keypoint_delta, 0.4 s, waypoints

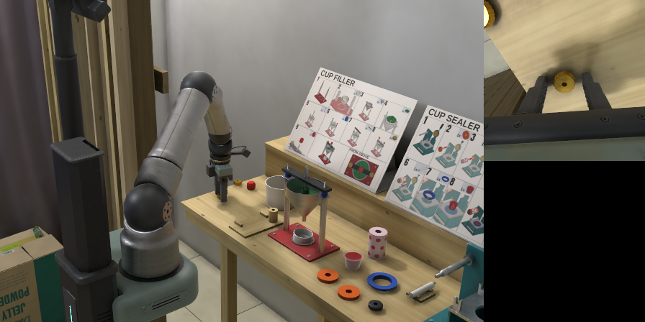R -67 1059 2088, 0 100 0, 34 0 -94, 48. Camera 1075, 0 41 91, 100 0 0

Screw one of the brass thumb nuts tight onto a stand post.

R500500501514500460486499536
